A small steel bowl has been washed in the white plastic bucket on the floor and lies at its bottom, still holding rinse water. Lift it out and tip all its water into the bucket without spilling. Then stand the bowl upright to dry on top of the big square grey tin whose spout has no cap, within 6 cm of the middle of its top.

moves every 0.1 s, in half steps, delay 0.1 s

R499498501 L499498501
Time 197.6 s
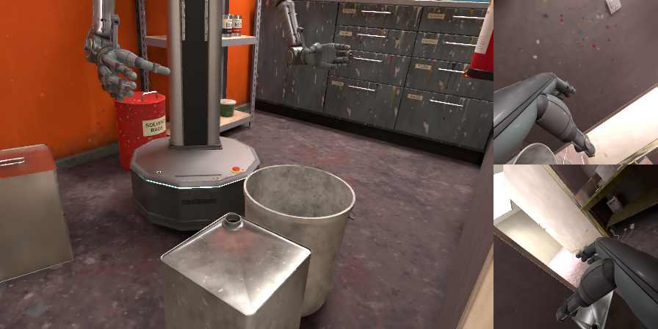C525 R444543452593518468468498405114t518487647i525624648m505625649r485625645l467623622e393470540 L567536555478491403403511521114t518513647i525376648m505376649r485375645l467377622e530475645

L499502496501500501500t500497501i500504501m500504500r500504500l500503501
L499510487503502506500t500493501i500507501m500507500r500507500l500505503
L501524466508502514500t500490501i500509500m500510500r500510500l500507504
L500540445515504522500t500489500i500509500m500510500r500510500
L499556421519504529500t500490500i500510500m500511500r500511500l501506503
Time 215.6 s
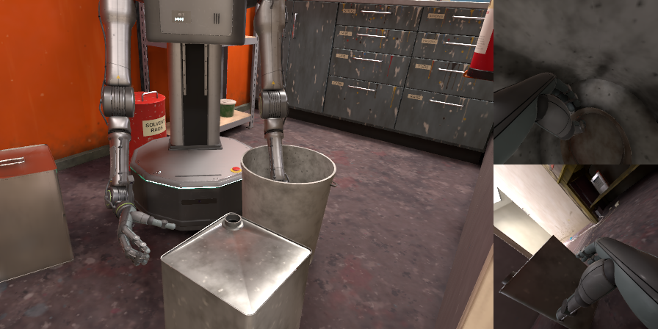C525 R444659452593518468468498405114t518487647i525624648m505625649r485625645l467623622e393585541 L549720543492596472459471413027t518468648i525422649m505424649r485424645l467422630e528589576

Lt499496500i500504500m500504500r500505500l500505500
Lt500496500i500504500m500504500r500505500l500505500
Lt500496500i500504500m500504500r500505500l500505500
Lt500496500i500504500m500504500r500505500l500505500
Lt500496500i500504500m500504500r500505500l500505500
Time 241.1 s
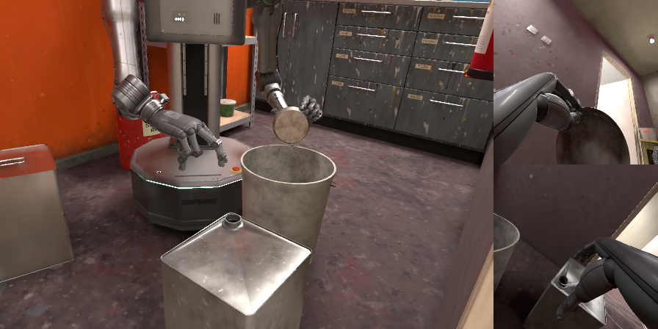C525 R474598455537593492585463462106t518492648i528614649m508618649r488548579l474546571e404583540 L551585541478494403445583507000t517452647i526438649m504438649r486443645l467440630e527582667

R508478509494488500500t500507500i500490500m500489500 L500480459542500501500
R510476510494488500500i500490500m500489500 L498484455545500501500
R508476512493488501500t500501498i500490500m500490500 L498488452547500500500
R507478510492488500500t500505500i500490500m500490500 L498492452547500500500t508463481i497525487r499501499
R507482510494488500500t500508500i500490500m500489500 L500494450548500501500
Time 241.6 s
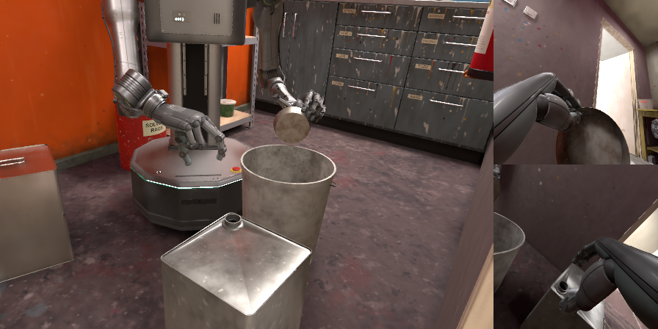C525 R476594457537592491588462471079t518502648i528598649m508601649r488548579l474546571e405582539 L551584531477524406444576533000t517452647i526438649m504438649r485443645l467440630e532579670

R506486506t500510500i500495500m500495500 L500498450548498501500
R504490504497494500500t500511500i500497500m500495500 L500502450550498500500
Rt500511500m500496500 L498508452548500498500r500500501
R500496503t500503500i500497500m500497500 L497510453547500500500
Rt501514498i499491498m500491498r500500497l500501498 L498514455547500500500
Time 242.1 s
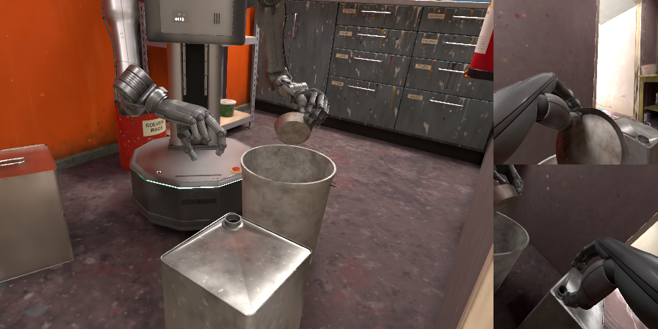C525 R477592457537592490589461477055t518518648i528590649m507591649r488548579l474546571e406582538 L551586521477556420444559557000t517452647i525438649m504438649r484443645l467440630e540582661

Rt500501500i500500499m500499500r500500499l501500500 L498516455548500501500r502505497
Rt499500500i500502500r500500501 L492518447548498501500
Rt499498501i501505501m500504501 L482518437548494501500
Rr500500501l500500501 L464516418548492501500
Rt500501500 L452512403547492500500r500502499
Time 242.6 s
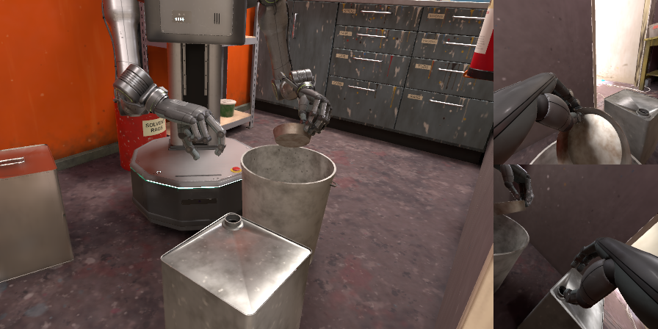C525 R477592458537592490589461477050t518521648i528589649m507589649r488548579l475546571e406582538 L549592510477579443442536573000t517452647i525437649m504438648r486444644l467440630e543590636

L439510389545494501500
L434508384542494501500
L428508381540496501500
L427506382537496501500
L427506382535496500500
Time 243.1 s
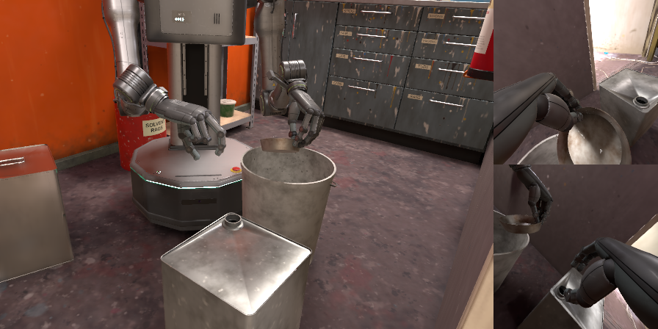C525 R477592458537592490589461477050t518522648i528590649m508589649r488548579l475546571e406582538 L537595487478593470438511578000t517452647i525437649m504438648r485444644l467440630e524594592

L427508382534494501500
L427512382533494499500
L428516383533494499500r500501500
L432518388531496501500
L435520391530496499500
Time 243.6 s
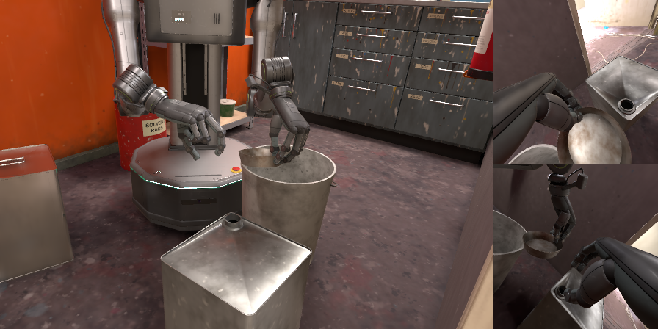C525 R477592458537592490589461477050t518522648i528590649m508589649r488548579l475546571e406582538 L521599462479597493435491575000t518452647i525437649m504438648r485444644l467440630e513583559

L440522399528496501500
L447524407525496501500
L459520428520496501500
L473516448514496500500
L485508473
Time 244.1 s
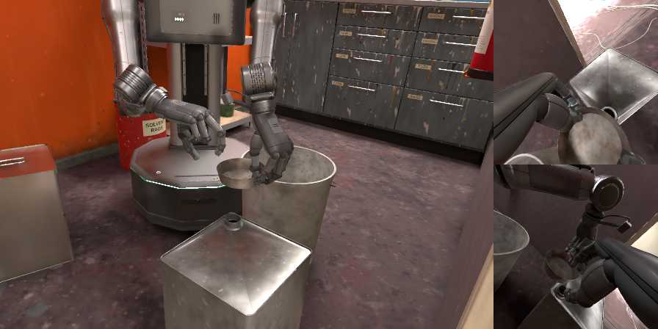C525 R477592457537592490589461477050t518522648i528590649m508589649r488548579l475546571e406582538 L509604443478597513433476570000t518452647i525437649m504438648r485444645l467440630e511567537

L495502489503498500500
Li498526486r501500500
L501498501
hold
hold
